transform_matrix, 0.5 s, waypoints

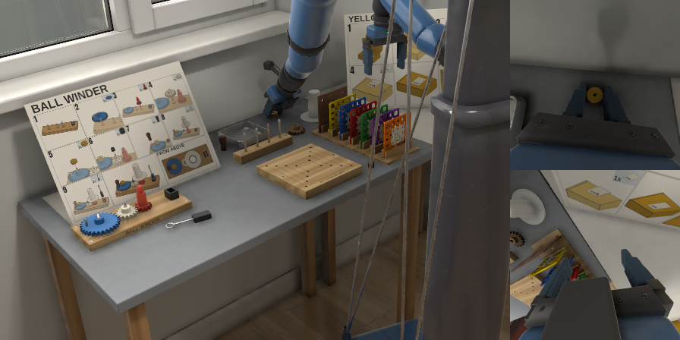R 550 -177 164, 0 0 -100, 0 -100 0, 94. L 735 103 18, 62 14 -77, 23 -97 0, 33. Base. Camera -1037 717 776, 85 -26 -45, -33 -94 -7
right matrix: 1.000 0.000 0.000 0.550 0.000 -1.000 0.000 -0.177 0.000 0.000 -1.000 0.164; gripper: 0.094
left matrix: 0.749 0.226 0.623 0.735 0.175 -0.974 0.142 0.103 0.640 0.003 -0.769 0.018; gripper: 0.033
base: 0.000 0.000 0.000

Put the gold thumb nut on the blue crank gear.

left matrix: 0.748 0.226 0.624 0.727 0.175 -0.974 0.142 0.105 0.640 0.003 -0.769 0.027; gripper: 0.000
